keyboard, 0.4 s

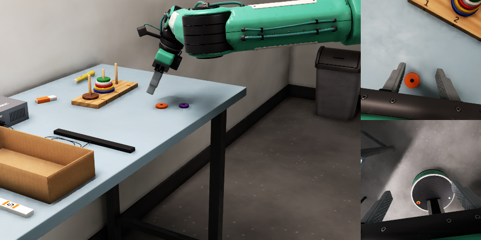R 509 193 1656, 0 100 0, 96 0 26, 110. L -79 450 1444, -39 92 5, 13 0 99, 56. Camera 510, 0 36 93, 100 0 0

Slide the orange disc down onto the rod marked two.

L> d18 f10 s11
